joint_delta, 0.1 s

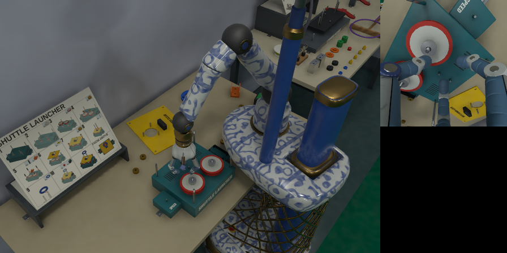R joints -75 30 5 119 -5 32 63, 136 385 909, 0 -1 -100, 94 34 0, 44, tips 0 -30 146, 25 16 146, -26 15 146. Torso joints 585. Base. Camera -585 929 2022, 56 -44 -70, -62 -78 0

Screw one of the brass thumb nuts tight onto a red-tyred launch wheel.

R574507538447469549341507t500496500i503501501m498501500 B500500500
